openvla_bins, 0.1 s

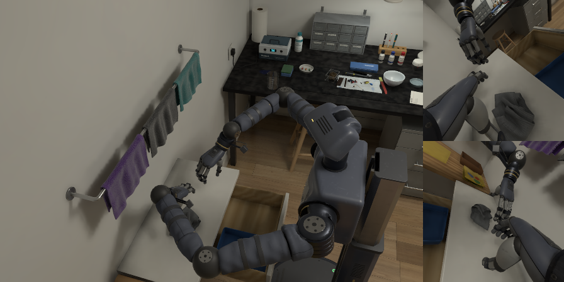R -2 154 1617, -7 80 59, -77 33 -55, 59, tips 15 10 125, 21 84 125, 4 84 125, -13 85 122, -27 87 109. L -112 271 1528, 6 74 67, -40 64 -66, 96, tips 14 36 107, 21 -130 107, 4 -130 108, -12 -130 105, -30 -123 86. Base. Camera 1458, -6 -73 -68

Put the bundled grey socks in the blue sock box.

131 125 129 127 130 133 152 128 128 128 128 128 128 128 127 128 128 127 128 128 127 128 128 131 130 128 129 129 255 128 128 128 128 128 128 128 128 128 128 128 128 128 128 128 128 128 128
